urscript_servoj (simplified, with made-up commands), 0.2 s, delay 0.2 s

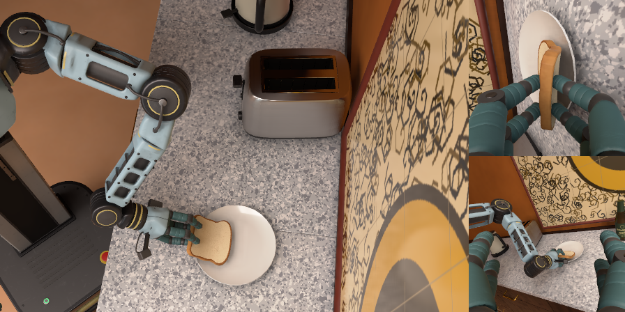R joints -6 27 4 141 94 -62 70, 372 -65 381, 29 95 -7, 89 -30 -35, 112, tips 19 -66 131, 19 66 131, -19 66 131, -19 -66 131. L joints 77 40 -132 110 -162 92 -34, 452 311 60, 59 59 -56, -39 -39 -83, 7, tips 19 12 131, 19 -11 131, -19 -12 132, -19 12 132. Torso joints 856. Camera 834 123 1408, -32 26 -91, 62 78 1
right: servoj([-0.1081, 0.4745, 0.0648, 2.4630, 1.6446, -1.0893, 1.2200])
right: rq_move(0)
right: set_thumb([0.019, -0.066, 0.131])
right: set_index([0.019, 0.066, 0.131])
right: set_middle([-0.019, 0.066, 0.131])
right: set_ring([-0.019, -0.066, 0.131])
left: servoj([1.3463, 0.7034, -2.3092, 1.9119, -2.8344, 1.6131, -0.5992])
left: rq_move(239)
left: set_thumb([0.019, 0.012, 0.131])
left: set_index([0.019, -0.011, 0.131])
left: set_middle([-0.019, -0.012, 0.132])
left: set_ring([-0.019, 0.012, 0.132])
set_torso([0.856])

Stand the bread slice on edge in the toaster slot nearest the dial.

left: servoj([1.5071, 0.8958, -2.2554, 1.9785, -2.6177, 1.3498, -0.8401])
left: rq_move(242)
left: set_middle([-0.019, -0.011, 0.132])
left: set_ring([-0.019, 0.011, 0.132])
